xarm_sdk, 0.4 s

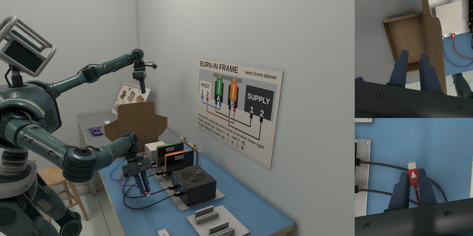R 464 -323 86, 18 -47 -86, -93 -37 0, 15. L 599 241 367, 10 -5 -99, -35 -94 1, 19. Base. Camera 284 -1175 669, 33 89 -31, 94 -35 0
right.set_servo_cartesian([464.0, -323.3, 86.0, 179.8, -30.5, -68.5])
right.set_gripper_position(114)
left.set_servo_cartesian([599.1, 240.8, 366.6, 179.6, -6.5, -20.1])
left.set_gripper_position(145)
base.move(0.0, 0.0, 0.0)

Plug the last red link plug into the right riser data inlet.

right.set_servo_cartesian([477.6, -290.3, 83.9, 180.0, -32.4, -51.3])
right.set_gripper_position(0)
left.set_servo_cartesian([599.0, 241.0, 366.7, 179.5, -6.5, -20.1])
base.move(0.2, 0.1, 0.0)
